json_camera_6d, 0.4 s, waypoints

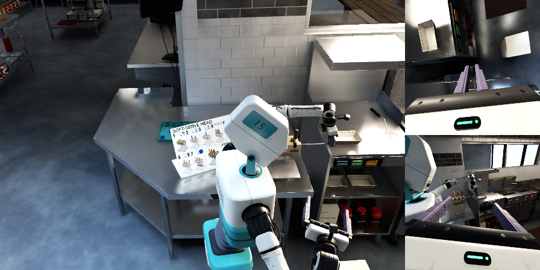R 450 261 1281, 29 -49 82, 93 33 -14, 128. L 719 45 1972, 30 66 69, 1 73 -69, 17. Base. Camera 1397, -4 -83 -56
{"right": {"position": [0.450, 0.261, 1.281], "rotation": [0.202, -0.808, -0.554, 0.935, 0.328, -0.138], "gripper": 0.128}, "left": {"position": [0.719, 0.045, 1.972], "rotation": [0.955, -0.208, -0.212, 0.006, 0.726, -0.688], "gripper": 0.017}, "base": [0.000, 0.000, 0.000]}

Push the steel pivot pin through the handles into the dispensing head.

{"right": {"position": [0.450, 0.261, 1.282], "rotation": [0.201, -0.808, -0.554, 0.935, 0.328, -0.138], "gripper": 0.128}, "left": {"position": [0.619, 0.048, 1.974], "rotation": [0.955, -0.207, -0.212, 0.005, 0.726, -0.687], "gripper": 0.000}, "base": [0.000, 0.000, 0.000]}
